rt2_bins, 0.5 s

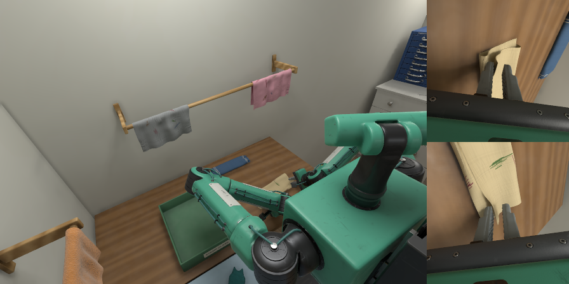R 459 -219 811, 71 0 -70, 70 0 71, 15. L 434 1 811, 71 0 -70, 70 0 71, 14. Base. Camera -105 431 1730, 74 -30 -60, -46 -88 -13

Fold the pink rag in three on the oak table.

0 116 128 136 128 144 128 210 117 128 137 128 144 128 210 128 128 128
